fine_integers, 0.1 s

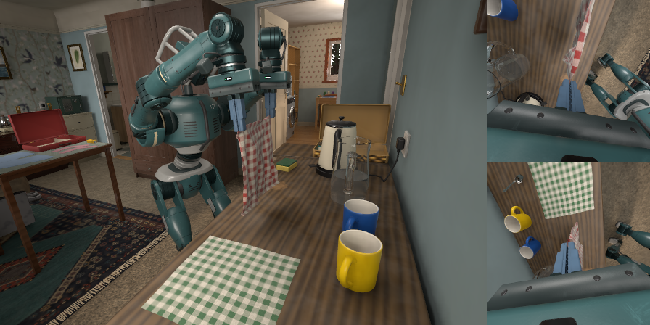R 616 -194 303, 14 1 -99, -90 -43 -13, 2. L 528 4 302, 0 1 -100, -91 -42 -1, 2. Base. Camera 1073 -568 413, -73 61 -32, 65 76 -4
61622,-19390,30296,-25783,16367,-1807,164,52762,391,30227,-26416,16877,14,170,0,0,0

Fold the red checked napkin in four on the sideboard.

61624,-19386,30298,-25785,16355,-1811,244,52761,418,30206,-26423,16865,12,0,7,16,-3
